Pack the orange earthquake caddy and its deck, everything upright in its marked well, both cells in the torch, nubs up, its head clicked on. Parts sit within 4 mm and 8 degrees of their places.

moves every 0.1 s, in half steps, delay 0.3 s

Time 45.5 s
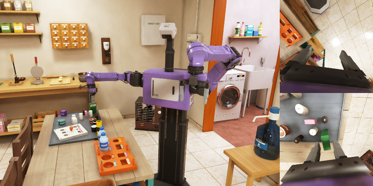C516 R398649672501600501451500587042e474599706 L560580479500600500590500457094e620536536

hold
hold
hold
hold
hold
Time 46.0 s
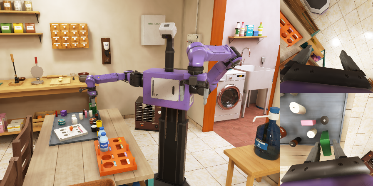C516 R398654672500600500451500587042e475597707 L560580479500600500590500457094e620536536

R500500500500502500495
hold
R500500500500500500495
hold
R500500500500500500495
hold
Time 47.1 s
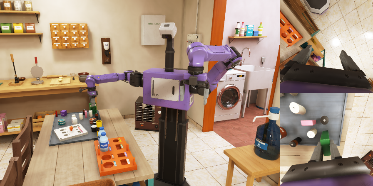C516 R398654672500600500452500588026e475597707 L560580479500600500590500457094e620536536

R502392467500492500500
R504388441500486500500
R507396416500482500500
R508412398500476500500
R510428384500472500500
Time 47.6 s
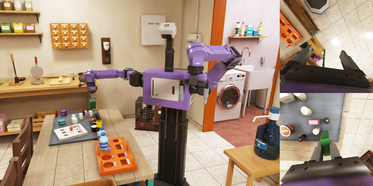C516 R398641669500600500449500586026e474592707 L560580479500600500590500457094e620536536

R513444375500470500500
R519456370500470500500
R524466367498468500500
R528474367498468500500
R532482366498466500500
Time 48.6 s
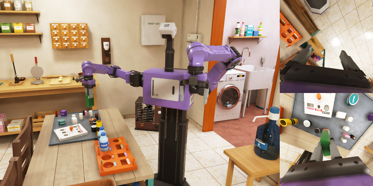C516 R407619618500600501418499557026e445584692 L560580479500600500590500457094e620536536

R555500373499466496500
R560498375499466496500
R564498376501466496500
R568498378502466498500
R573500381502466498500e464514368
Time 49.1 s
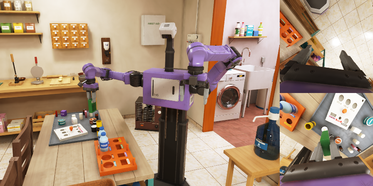C516 R417619593501600501407500537026e429585673 L560580479500600500590500457094e620536536

R577500382499466496500e474514368
R579500386499466496500e488514368
R582498390499466496500e496508369
R586504393501466496500e507508372
R589512395501466496500
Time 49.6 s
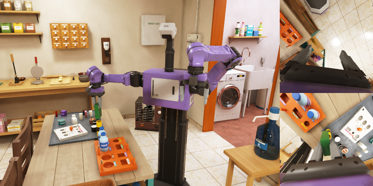C516 R433619565503600503401503510026e420588645 L560580479500600500590500457094e620536536

R589526399499468494500
R588542405499470494500
R580566418499474494500
R569588432499478496500
R553604448499482496500
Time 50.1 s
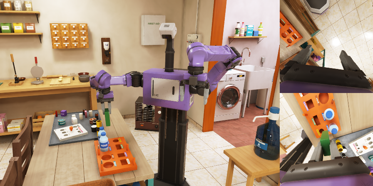C516 R452621542505600506401506486026e422590618 L560580479500600500590500457094e620536536

R534608465501488496500e524562468
R518596481501494496500
R505576491501498496500
R500548498
hold
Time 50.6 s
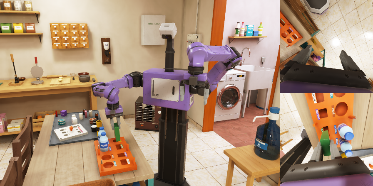C516 R465640530508599508405510472026e428598603 L560580479500600500590500457094e620536536

hold
R500500500
hold
hold
hold
hold
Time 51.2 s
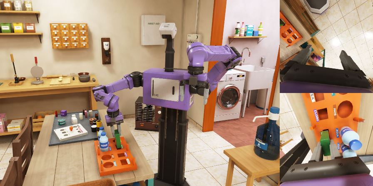C516 R465649529509599508405511471026e429605602 L560580479500600500590500457094e620536536

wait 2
R500502500
R500506500
R500508500502500500500
R500508500
R497506496
R497504494498500500500
R500502498495500505500
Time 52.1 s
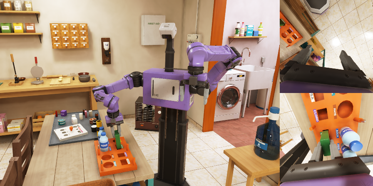C516 R465650529509599509405511471026e430605602 L560580479500600500590500457094e620536536

R505502503491500511500
R507504507488500516500
R509506507486500516500
R507512507
R503516506
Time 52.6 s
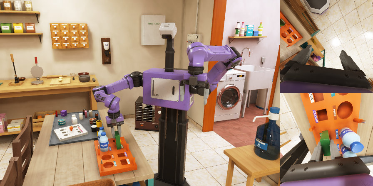C516 R466651529506600506405507471026e430605602 L560580479500600500590500457094e620536536

R501518504
R500518502500500500500
hold
hold
hold
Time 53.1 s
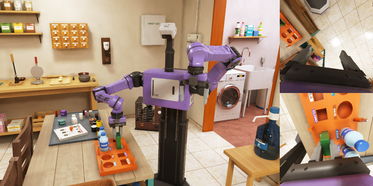C516 R467654530500600500404500471026e429607605 L560580479500600500590500456094e620536536

hold
R500500500
hold
hold
R500500500500500500510
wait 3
R500482502
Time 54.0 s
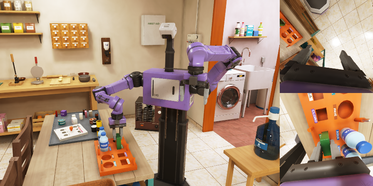C516 R467655530500600500404500471036e429607605 L560580479500600500590500457094e620536536

R502452502
R491422511
R476408532
R453420557500500500515e471462552
R434448582
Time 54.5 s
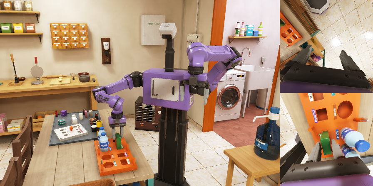C516 R467652530500600500404500471036e429606605 L560580479500600500590500457094e620536536

R418476596
R411494605
R412500607
R414500607
R415500604
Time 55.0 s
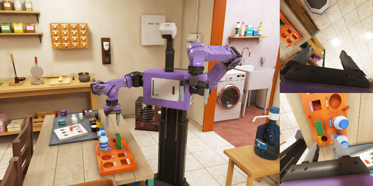C516 R457638542500600500404500471051e422599617 L560580479500600500590500457094e620536536

R419500598
R431502584
R446502566
R466500543
hold
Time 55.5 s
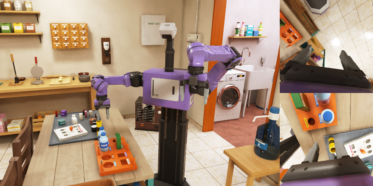C516 R438638564500600500404500471051e420593645 L560580479500600500590500457094e620536536

hold
hold
hold
hold
hold
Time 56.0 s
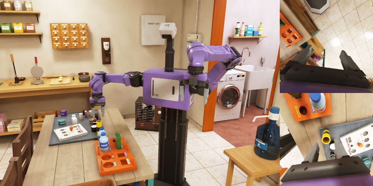C516 R431638573500600500404500471051e422590656 L560580479500600500590500457094e620536536

hold
R500518500
R500536502
R500552502
R500554502
R500554500
R500548500
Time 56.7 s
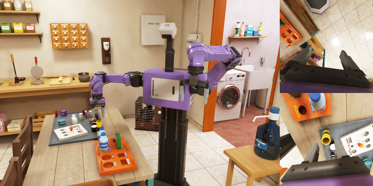C516 R431640573500600500404500471051e422590656 L560580479500600500590500457094e620536536

R502534500
hold
hold
R500500500
hold
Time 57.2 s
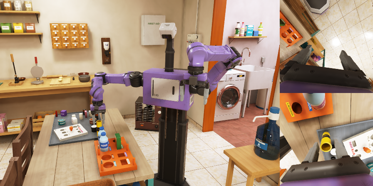C516 R431651573500600500404500471051e422592656 L560580479500600500590500457094e620536536

hold
hold
R500500500500500500494
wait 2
R500500500500500500494
hold
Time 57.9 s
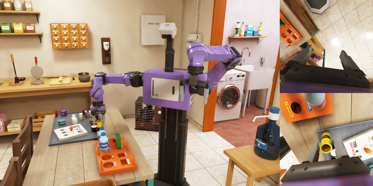C516 R431652573500600500404500471045e422592656 L560580479500600500590500457094e620536536

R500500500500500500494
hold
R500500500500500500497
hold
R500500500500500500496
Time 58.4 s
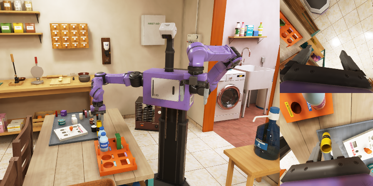C516 R431652573500600500404500471034e422592656 L560580479500600500590500457094e620536536

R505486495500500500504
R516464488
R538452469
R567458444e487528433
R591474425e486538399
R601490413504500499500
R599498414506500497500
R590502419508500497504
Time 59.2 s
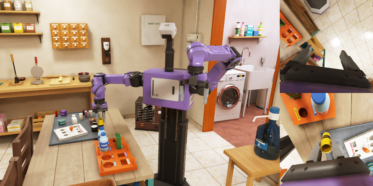C516 R436645569500600500404500471034e421593651 L560580479500600500590500456094e620536536

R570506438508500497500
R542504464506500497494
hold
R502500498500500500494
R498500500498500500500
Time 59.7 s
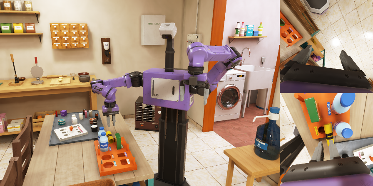C516 R456645551501600505404503471022e421600625 L560580479500600500590500457094e620536536

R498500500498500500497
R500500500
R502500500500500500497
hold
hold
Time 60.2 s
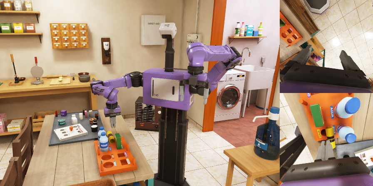C516 R458645550502600506404503471004e421600622 L560580479500600500590500456094e620536536

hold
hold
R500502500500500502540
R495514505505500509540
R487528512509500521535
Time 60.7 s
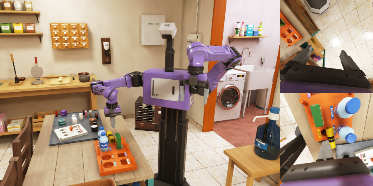C516 R458645550502600506404503471000e421600622 L560580479500600500590500456094e620536536

R482542517514500530500
R480546517515502534500
R484544514514502528500
R486538512511502521500
R489536510506500511500
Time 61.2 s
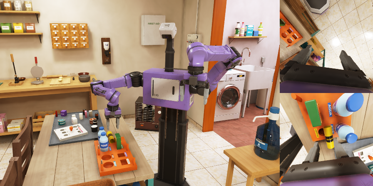C516 R456649551492599510404495471048e422599620 L560580479500600500590500457094e620536536

R491536509
R491538509
R491538509
R491538507
R493534505
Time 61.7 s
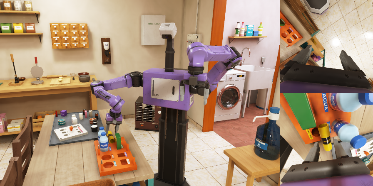C516 R454657553478596517406484471048e423600616 L560580479500600500590500457094e620536536

R494524503
R496512503
hold
hold
hold
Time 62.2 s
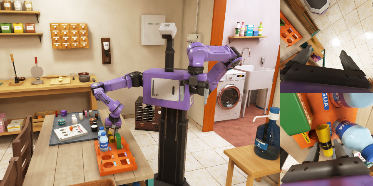C516 R452665555478596517406484471048e423603618 L560580479500600500590500457094e620536536

hold
hold
R500500500500500500494
hold
R500500500500500500494
hold
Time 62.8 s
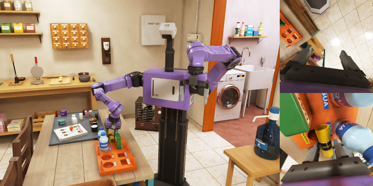C516 R451666555478596517406483471045e423603619 L560580479500600500590500457094e620536536

R500500500500500500495
hold
R502494500498500500494
R506482497496500499500
R507474495487500496500
R507474493477502493500
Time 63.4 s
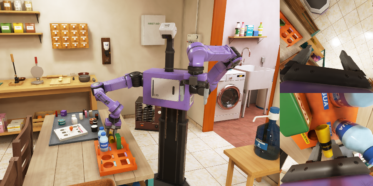C516 R451666555478596517406483471034e423603619 L560580479500600500590500457094e620536536

R505482495468502490500e492512560
R503486495464502489500
R503488495462500487500
R505488495462502487500
R507488495462502487500
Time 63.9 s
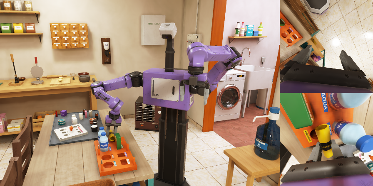C516 R453662554481598506405484473034e422603624 L560580479500600500590500457094e620536536

R507488495462502489500
R505488495462502489500
R505488495462502489500
R507488493462500487500
R507488493462500487500
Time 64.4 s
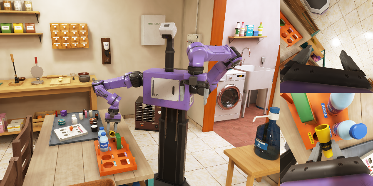C516 R454659553490597479403486479034e421603639 L560580479500600500590500457094e620536536

R509488493462500487500
R509488493462502489500
R509488493462502489500
R509488493462502489500
R509488493460502487500
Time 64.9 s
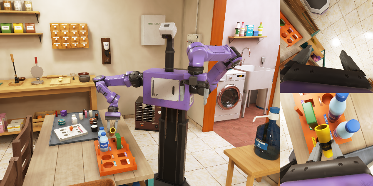C516 R455657552498588453402489483034e422597653 L560580479500600500590500457094e620536536

R509490493460500487500
R509492493460500487500
R511496492462500489500
R511498490462502489500
R511500490462502487500
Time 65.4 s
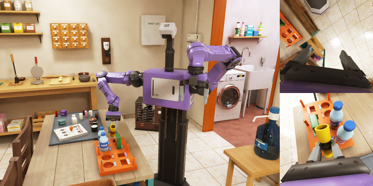C516 R457654550504571430401493487034e424591663 L560580479500600500590500457094e620536536

R509504491464502487500
R509504493464500489500
R511506492466500488500
R511508490470500490500
R511506490477500493500
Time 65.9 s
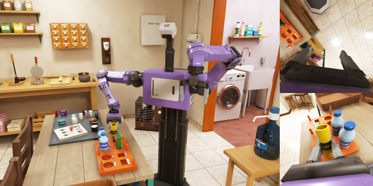C516 R459654548508549413401499490034e425590665 L560580479500600500590500457094e620536536

hold
R504500497494500499500
hold
hold
hold
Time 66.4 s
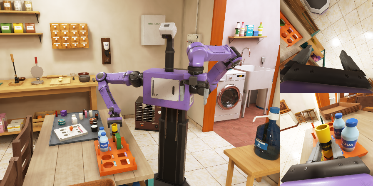C516 R460656546511530405401503490034e424594663 L560580479500600500590500457094e620536536

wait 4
R500504502
R500508502
R500512502
R500510500
R499506496
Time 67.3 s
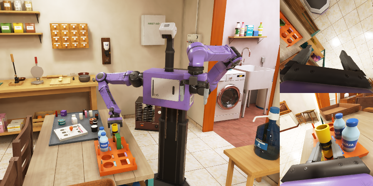C516 R461656546511530405401503489034e424595663 L560580479500600500590500457094e620536536

R497504494
R497502496496500501500
R500502502490500503500
R501502504486500504500
R501504504487500506500
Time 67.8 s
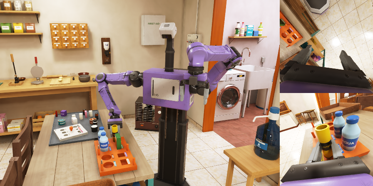C516 R461658546511530405401503490034e424596662 L560580479500600500590500457094e620536536

R501510504490500503500
R501516504
R500520502
R500518500
R500514500
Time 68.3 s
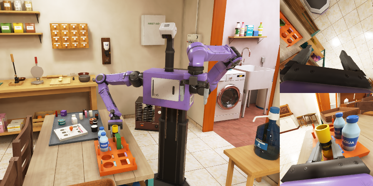C516 R461658547510523403401500489034e424597661 L560580479500600500590500457094e620536536

hold
hold
hold
hold
R500500500500500500536
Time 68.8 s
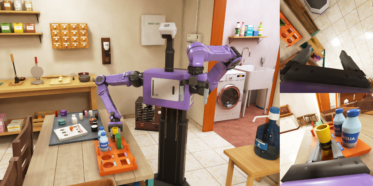C516 R461662547510522403401500489034e424599659 L560580479500600500590500457094e620536536

hold
hold
hold
R500500502506500501500
R499502504516500502500
R497504508529500502500
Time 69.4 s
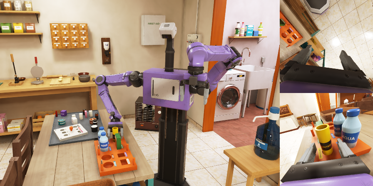C516 R461662547510522403401500489070e424599659 L560580479500600500590500457094e620536536

R496506513539502503500
R498504514543502504500
R496502519543502504500
R493500519543502502500
R487500524543502502500
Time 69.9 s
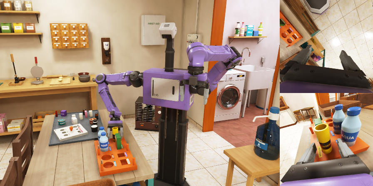C516 R460663548509535407401500490070e424596661 L560580479500600500590500457094e620536536

R484498528547504502500
R481498535549506501500
R477494539549508501500
R472492544549510501500
R466488547546514500500
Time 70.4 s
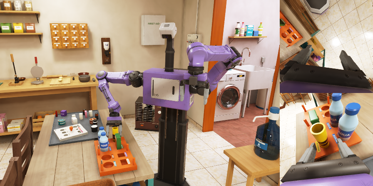C516 R458663552506562422400500492070e425592664 L560580479500600500590500457094e620536536

R461486552546518500500
R455484557544520498494
R450482561542524496500
R444478566540528497494e508478515 Le498500500
R443478572538532495500
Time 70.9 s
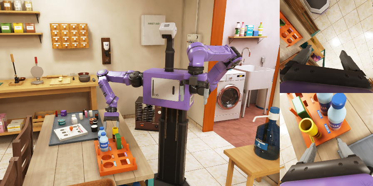C516 R451660561500585447400500501070e425589666 L560580479500600500590500457094e620536536

R442478577535534493494
R440478581531538492500
R439478583529540492494
R439478587525542493500
R440480589521544493496
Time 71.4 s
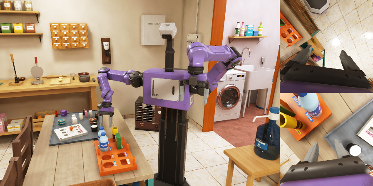C516 R440656575495596474402500521052e427584670 L560580479500600500590500457094e620536536

R444482592517546492500e540462545
R446484594515546492500e544458544
R451484598513546492500
R453486599511546492500
R457490601507548493500
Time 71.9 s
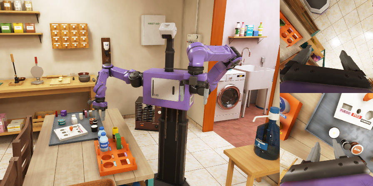C516 R428652593496600493413500549042e434578679 L560580479500600500590500457094e620536536

R460492602505548495500
R464498608504548497500
R469500613504546497500e572472543
R476508616502544500500e576474540
R481512612500538502500e576478536
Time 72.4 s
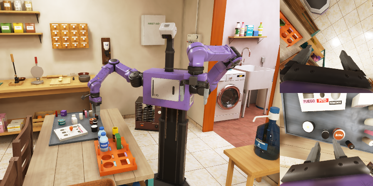C516 R418649612500600500432500574042e446570690 L560580479500600500590500457094e620536536

R488516592499528504500
R495514567
R499510538500508502500
hold
hold
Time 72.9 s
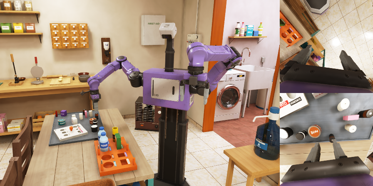C516 R412650638501600500461500592042e461566698 L560580479500600500590500457094e620536536

hold
hold
hold
hold
R500516498
